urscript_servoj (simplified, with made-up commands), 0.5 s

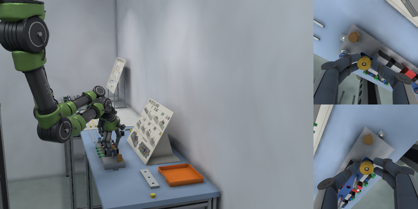R joints -51 13 87 -7 -61 -168, 432 187 894, 0 0 -100, -76 -65 0, 32, tips 0 -25 146, 12 25 146, -12 24 147. L joints 38 3 100 41 -106 90, 431 405 892, 0 0 -100, 46 -89 0, 19, tips 0 17 143, 12 -18 146, -12 -20 146. Torso joints 708. Base. Camera 168 -1431 1453, 29 94 -21, 96 -29 0
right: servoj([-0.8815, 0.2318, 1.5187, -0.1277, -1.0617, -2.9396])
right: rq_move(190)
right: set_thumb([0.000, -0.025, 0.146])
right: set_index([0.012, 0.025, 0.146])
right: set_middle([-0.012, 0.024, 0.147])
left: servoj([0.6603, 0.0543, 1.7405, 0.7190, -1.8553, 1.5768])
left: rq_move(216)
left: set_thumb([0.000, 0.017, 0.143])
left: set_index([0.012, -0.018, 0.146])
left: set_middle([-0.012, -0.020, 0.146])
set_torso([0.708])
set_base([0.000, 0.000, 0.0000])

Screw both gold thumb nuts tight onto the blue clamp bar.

right: servoj([-0.9315, 0.2566, 1.4842, -0.3945, -1.1604, -2.5030])
right: rq_move(240)
right: set_thumb([0.000, -0.010, 0.142])
right: set_index([0.012, 0.015, 0.145])
right: set_middle([-0.012, 0.013, 0.144])
left: servoj([0.6383, -0.0663, 1.8767, 0.5827, -1.4217, 2.1592])
left: rq_move(203)
left: set_thumb([0.000, 0.019, 0.144])
left: set_index([0.012, -0.022, 0.145])
left: set_middle([-0.012, -0.023, 0.146])
set_base([0.000, 0.000, -0.0003])
